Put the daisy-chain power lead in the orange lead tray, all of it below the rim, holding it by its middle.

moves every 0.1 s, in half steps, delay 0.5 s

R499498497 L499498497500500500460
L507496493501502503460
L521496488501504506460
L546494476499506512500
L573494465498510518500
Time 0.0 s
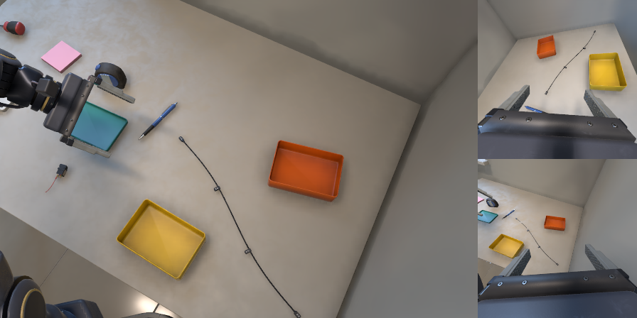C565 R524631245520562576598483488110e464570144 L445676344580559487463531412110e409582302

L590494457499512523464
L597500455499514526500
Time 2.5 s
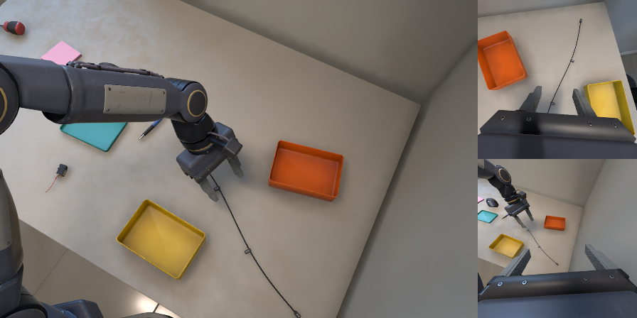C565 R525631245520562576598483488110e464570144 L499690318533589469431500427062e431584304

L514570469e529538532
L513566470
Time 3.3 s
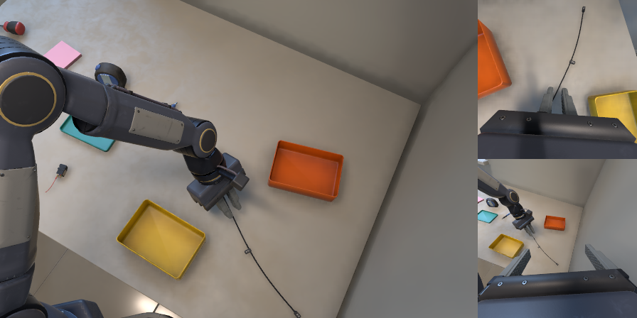C565 R525631245520562576598483488110e464570144 L503710309533589469431499427016e441595312

hold
L501504498500500500490
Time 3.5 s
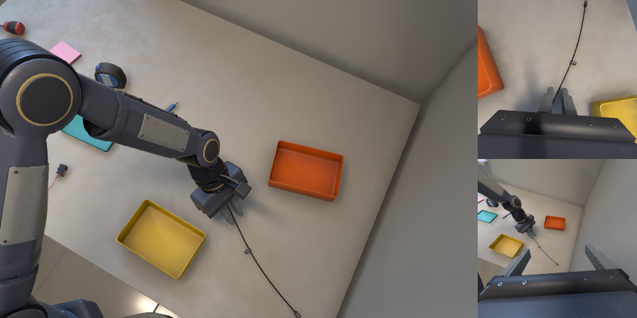C565 R525631245520562576598483488110e464570144 L504715307533589469431500427016e443598314

hold
hold
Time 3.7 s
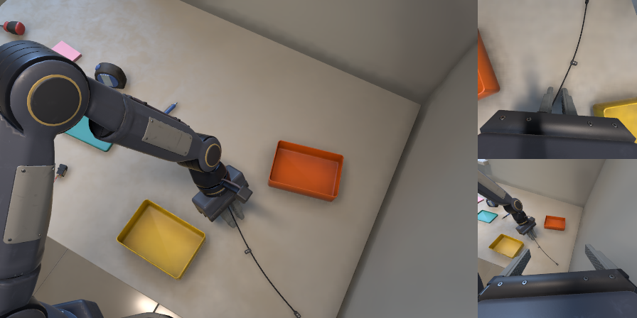C565 R525631245520562576598483488110e464570144 L504716307533589469431500427016e443598314

hold
R497498498
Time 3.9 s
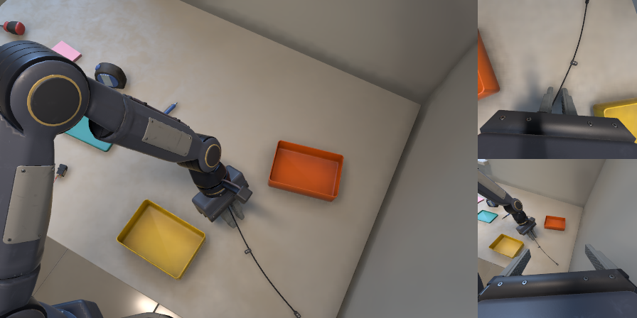C565 R524631245520562576598483488110e464570144 L504716307533589469431500427016e444598314

hold
hold
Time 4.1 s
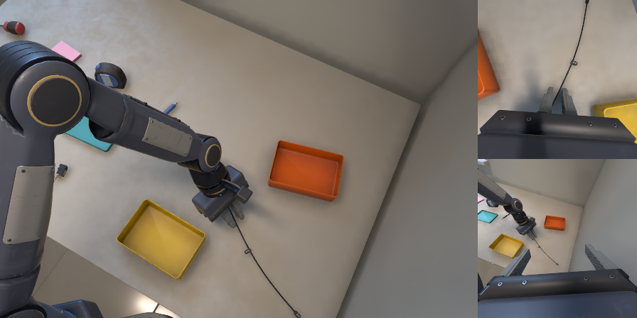C565 R525631245520562576598483488110e464570144 L504716307533589469431500427011e444598314

hold
L499480494
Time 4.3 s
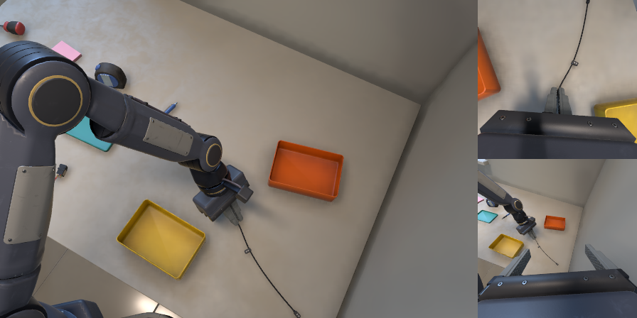C565 R525631245520562576598483488110e464570144 L505716307533589469431500427003e444598314

L499454494
L499416497
L497392498
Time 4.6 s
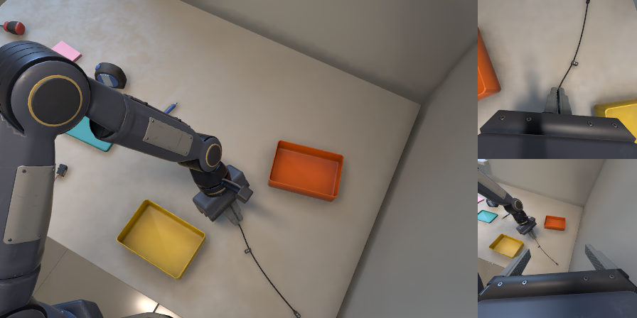C565 R525631245520562576598483488110e464570144 L505716307533589469431500427003e444598314

L498378499
L498378499
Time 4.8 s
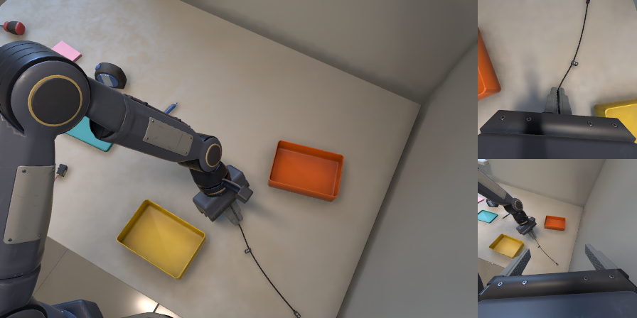C565 R525631245520562576598483488110e464570144 L504715307533589469431500427003e443597313

L499380497
L499384497500500500500
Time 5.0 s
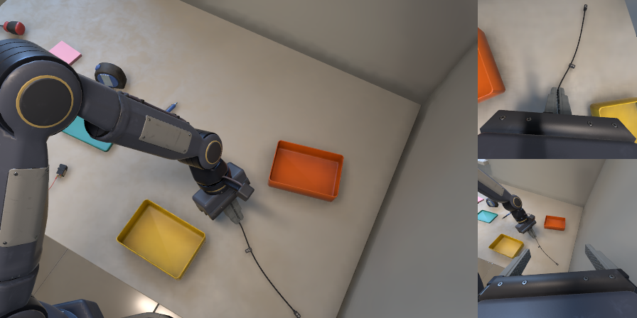C565 R525631245520562576598483488110e464570144 L505707307533589469431500427003e441592309

L498394499500494500500
L500408500498488499500
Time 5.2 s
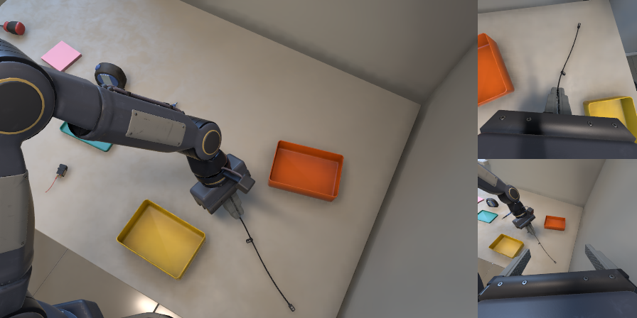C565 R525631245520562576598483488110e464570144 L504695307533589469431500427003e436585303

L506430502499484497500
L511450505499480497500
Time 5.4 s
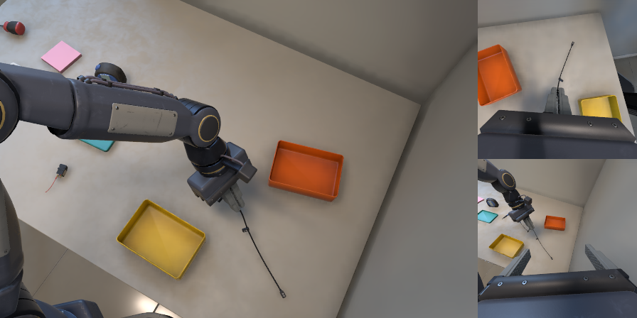C565 R525631245520562576598483488110e464570144 L504683307533589469431500427003e431580298

L521458512499476497500
L532462517499472497500
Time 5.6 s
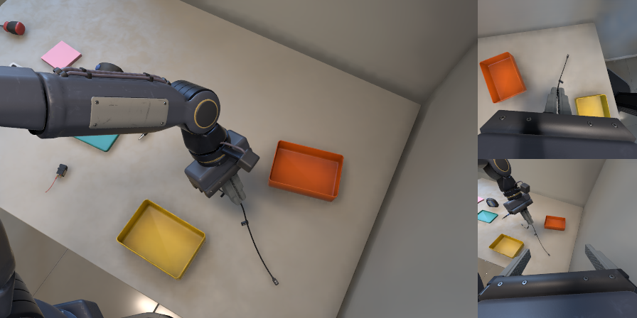C565 R525631245520562576598483488110e464570144 L504672307533589470433500426003e427577293

L545462523499470497500
L553458529499470497500
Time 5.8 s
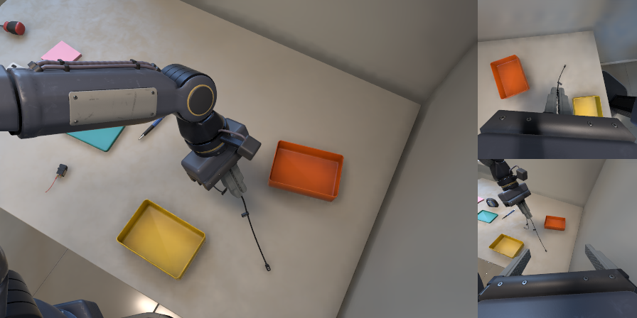C565 R524631245520562576598483488110e464570144 L505664307536589471437500423003e423575290

L563446536499468497500
L574434541499466497500
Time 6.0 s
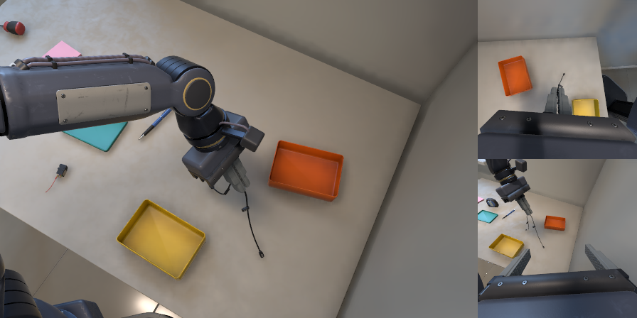C565 R525631245520562576598483488110e464570144 L507660308539589474444501417003e422574289

L585436546499466497500e547518520
L586452547499468497500
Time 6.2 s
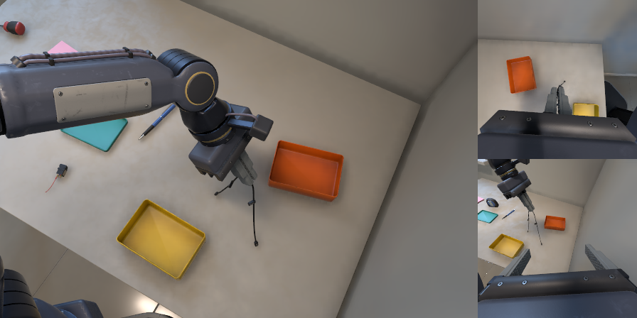C565 R525631245520562576598483488110e464570144 L511656311542588478453501412003e423574289

L586474547501466496500
L583488545501466496500
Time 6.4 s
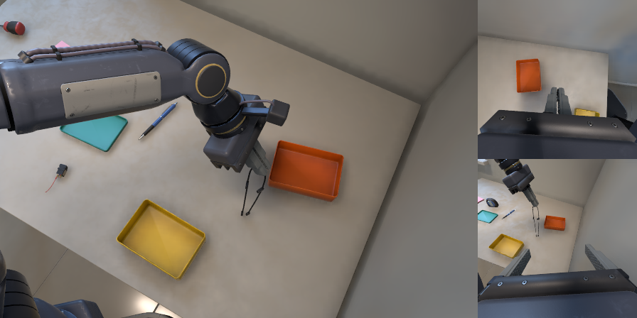C565 R525631245520562576598483488110e464570144 L518651314545588483463501407003e426575290

L570496539501468496500
L559498534501472496500
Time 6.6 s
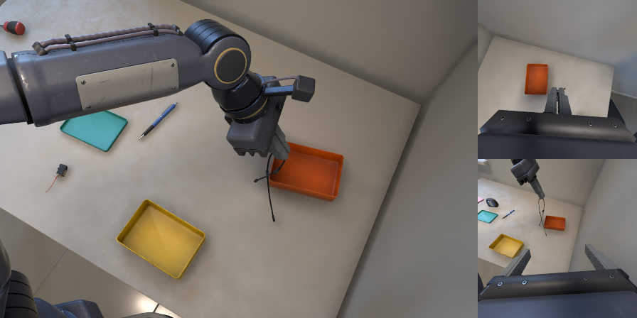C565 R525631245520562576598483488110e464570144 L527644319547587488474501403003e431576291

L550498527501474496500
L540498523501476498500
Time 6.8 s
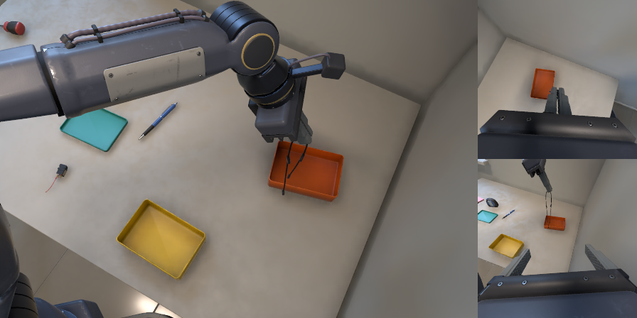C565 R525631245520562576598483488110e463570144 L536641324549587494486501401003e438579294

L528498516501478498500
L518498510501482498500
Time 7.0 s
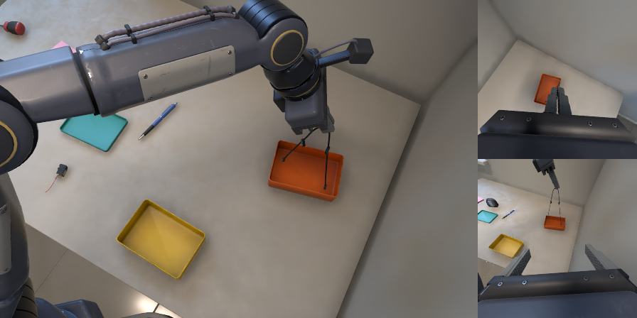C565 R525631245520562576598483488110e463570144 L544641329550587499498500400003e444582294

L507496505499488497500
hold
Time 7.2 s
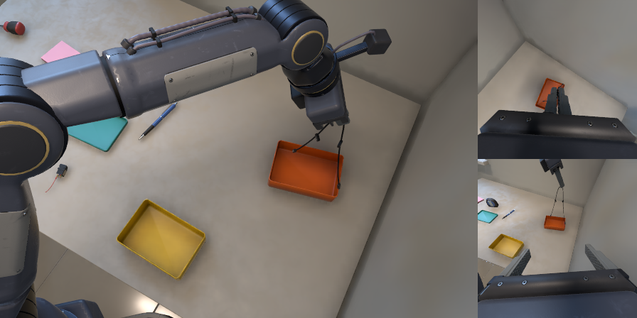C565 R525631245520562576598483488110e463570144 L550641332551586504507500400003e450584294

L498498499
hold
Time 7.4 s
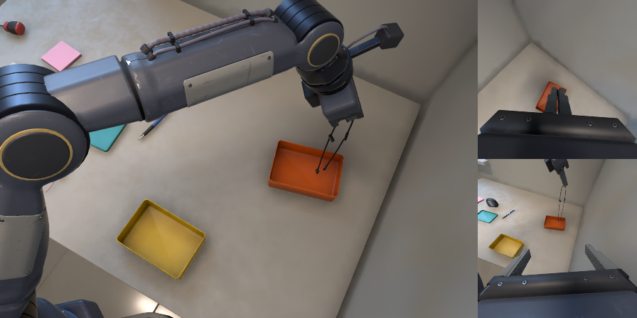C565 R525631245520562576598483488110e463570144 L553641334551586508515500401003e453586294

hold
hold
